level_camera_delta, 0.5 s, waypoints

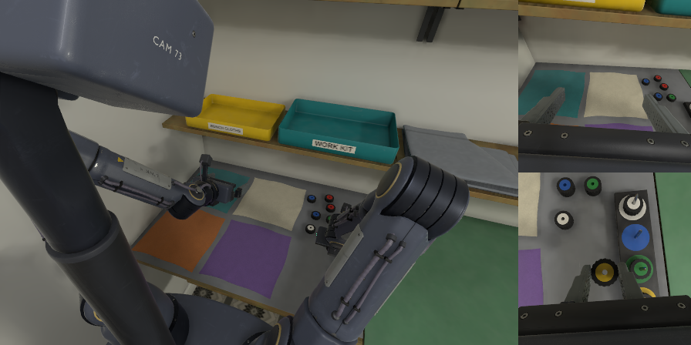R 246 724 535, 15 88 45, 95 0 -32, 37. L -87 536 631, 35 44 83, 92 0 -38, 110. Base. Camera 819, 1 62 78, 100 -1 0

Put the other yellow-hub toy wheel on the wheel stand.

R538504424500500500491 L500500500500500500500 B500500500
